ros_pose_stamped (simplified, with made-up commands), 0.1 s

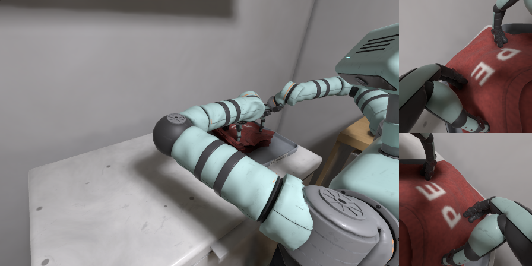R 550 -154 46, 4 16 -99, 99 10 6, 69, tips 12 -1 105, 18 80 106, 3 80 105. L 549 -28 48, 4 -16 -99, -98 17 -6, 69, tips 13 1 105, 18 -80 105, 4 -80 105. Base. Camera 104 496 447, 67 -54 -51, -60 -80 5
right_pose: {position: {x: 0.5502, y: -0.1537, z: 0.0461}, orientation: {x: -0.665, y: -0.742, z: -0.072, w: 0.038}}
right_gripper: {position: 0.0686}
right_thumb: {thumb_x: 0.0125, thumb_y: -0.0013, thumb_z: 0.1045}
right_index: {index_x: 0.0180, index_y: 0.0800, index_z: 0.1055}
right_middle: {middle_x: 0.0034, middle_y: 0.0799, middle_z: 0.1053}
left_pose: {position: {x: 0.5493, y: -0.0280, z: 0.0479}, orientation: {x: 0.641, y: -0.763, z: 0.073, w: 0.037}}
left_gripper: {position: 0.0691}
left_thumb: {thumb_x: 0.0126, thumb_y: 0.0014, thumb_z: 0.1046}
left_index: {index_x: 0.0180, index_y: -0.0803, index_z: 0.1054}
left_middle: {middle_x: 0.0035, middle_y: -0.0801, middle_z: 0.1052}
base: {forward: 0.0000, left: 0.0000, turn_left: 0.000}

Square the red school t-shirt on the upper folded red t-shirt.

right_pose: {position: {x: 0.5506, y: -0.1545, z: 0.0439}, orientation: {x: -0.665, y: -0.742, z: -0.072, w: 0.039}}
right_gripper: {position: 0.0705}
right_thumb: {thumb_x: 0.0127, thumb_y: -0.0025, thumb_z: 0.1046}
right_index: {index_x: 0.0179, index_y: 0.0798, index_z: 0.1055}
right_middle: {middle_x: 0.0034, middle_y: 0.0801, middle_z: 0.1054}
left_pose: {position: {x: 0.5497, y: -0.0280, z: 0.0461}, orientation: {x: 0.641, y: -0.763, z: 0.073, w: 0.038}}
left_gripper: {position: 0.0702}
left_thumb: {thumb_x: 0.0127, thumb_y: 0.0024, thumb_z: 0.1046}
left_index: {index_x: 0.0170, index_y: -0.0803, index_z: 0.1054}
left_middle: {middle_x: 0.0035, middle_y: -0.0808, middle_z: 0.1053}
